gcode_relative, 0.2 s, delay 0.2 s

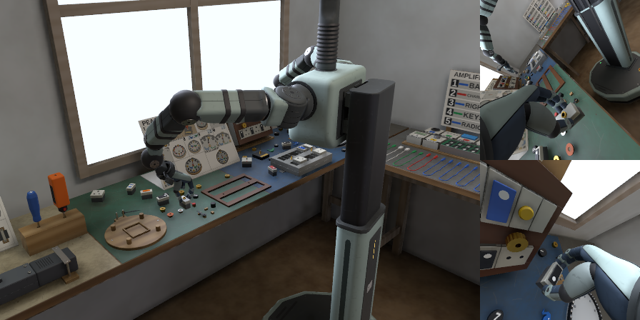R 547 -538 110, 1 0 -100, 43 -90 0, 39, tips 13 13 104, 20 65 106, 6 65 105, -8 36 47. L 394 337 107, -1 0 -100, 18 98 -1, 16, tips 12 -25 104, 20 -53 104, 7 -54 105, -8 -36 47. Base. Camera -527 1239 800, 55 -73 -40, -80 -59 -2

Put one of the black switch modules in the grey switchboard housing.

T1 G91 G1 X-20.7 Y16.4 Z29.4 A0.0 B0.0 C-9.8 S24.3
T1 M100 (thumb) 0.6 -3.5 1.0
T1 M100 (index) -0.5 1.2 0.1
T1 M100 (middle) -0.4 2.3 0.4
T2 G91 G1 X0.0 Y0.0 Z0.0 A0.0 B0.0 C0.0 S1.2
